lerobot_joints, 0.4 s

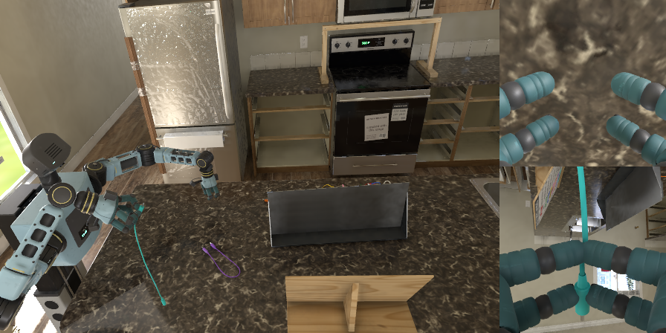R joints 138 70 -85 117 -84 82 128, 461 -233 485, 79 21 -58, -26 97 0, 0, tips 19 -5 108, 19 6 108, -19 9 107, -19 -10 107. L joints 71 60 -71 79 81 -91 -45, 525 392 70, -1 0 -100, -45 89 0, 36, tips 19 26 110, 19 -26 110, -19 -26 110, -19 26 110. Torso joints 764. Base. Camera 859 -1017 1146, -8 84 -54, 100 3 -8
{"right_j1.pos": 137.5, "right_j2.pos": 69.8, "right_j3.pos": -84.7, "right_j4.pos": 117.0, "right_j5.pos": -83.8, "right_j6.pos": 81.5, "right_j7.pos": 127.7, "right_grip.pos": 0, "right_thumb_x.pos": 18.6, "right_thumb_y.pos": -4.5, "right_thumb_z.pos": 108.0, "right_index_x.pos": 18.6, "right_index_y.pos": 5.8, "right_index_z.pos": 107.9, "right_middle_x.pos": -18.6, "right_middle_y.pos": 9.4, "right_middle_z.pos": 106.8, "right_ring_x.pos": -18.6, "right_ring_y.pos": -10.4, "right_ring_z.pos": 106.9, "left_j1.pos": 71.3, "left_j2.pos": 59.7, "left_j3.pos": -71.4, "left_j4.pos": 79.1, "left_j5.pos": 80.8, "left_j6.pos": -90.6, "left_j7.pos": -45.3, "left_grip.pos": 32, "left_thumb_x.pos": 18.6, "left_thumb_y.pos": 25.9, "left_thumb_z.pos": 110.2, "left_index_x.pos": 18.6, "left_index_y.pos": -26.0, "left_index_z.pos": 110.3, "left_middle_x.pos": -18.6, "left_middle_y.pos": -25.6, "left_middle_z.pos": 109.9, "left_ring_x.pos": -18.6, "left_ring_y.pos": 26.0, "left_ring_z.pos": 110.3, "t1.pos": 763.8, "forward.pos": 0.0, "left.pos": 0.0, "turn_left.pos": 0.0}

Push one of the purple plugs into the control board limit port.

{"right_j1.pos": 137.5, "right_j2.pos": 69.8, "right_j3.pos": -84.7, "right_j4.pos": 117.0, "right_j5.pos": -83.8, "right_j6.pos": 81.5, "right_j7.pos": 127.7, "right_grip.pos": 0, "right_thumb_x.pos": 18.6, "right_thumb_y.pos": 7.7, "right_thumb_z.pos": 96.8, "right_index_x.pos": 18.6, "right_index_y.pos": -13.4, "right_index_z.pos": 88.7, "right_middle_x.pos": -18.6, "right_middle_y.pos": -8.1, "right_middle_z.pos": 90.5, "right_ring_x.pos": -18.6, "right_ring_y.pos": 7.3, "right_ring_z.pos": 91.3, "left_j1.pos": 71.3, "left_j2.pos": 59.7, "left_j3.pos": -71.4, "left_j4.pos": 79.1, "left_j5.pos": 80.8, "left_j6.pos": -90.6, "left_j7.pos": -45.3, "left_grip.pos": 32, "left_thumb_x.pos": 18.6, "left_thumb_y.pos": 26.3, "left_thumb_z.pos": 110.3, "left_index_x.pos": 18.6, "left_index_y.pos": -26.4, "left_index_z.pos": 110.4, "left_middle_x.pos": -18.6, "left_middle_y.pos": -26.6, "left_middle_z.pos": 109.8, "left_ring_x.pos": -18.6, "left_ring_y.pos": 26.6, "left_ring_z.pos": 110.3, "t1.pos": 763.8, "forward.pos": 0.0, "left.pos": 0.0, "turn_left.pos": 0.0}
